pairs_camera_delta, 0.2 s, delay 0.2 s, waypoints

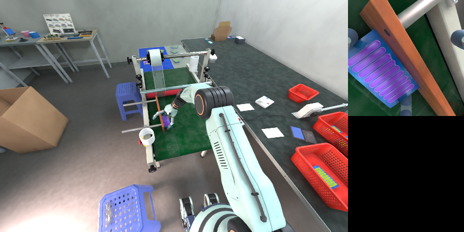R -85 30 854, -58 63 51, -60 -76 25, 124, tips 0 -72 146, 59 34 147, -60 35 146. Base. Head -7 50. Camera 734, 0 -64 -77

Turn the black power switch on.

position x=+0 y=-1 z=-1 rotation rx=-0.2 ry=+0.0 rz=+0.3 grip=+18 thumb thumb_x=+0 thumb_y=-11 thumb_z=+0 index index_x=+12 index_y=+7 index_z=+0 middle middle_x=-13 middle_y=+7 middle_z=+0 | base forward=+0 left=+0 turn_left=+0.0 | head pan=+0.5 tilt=-0.1
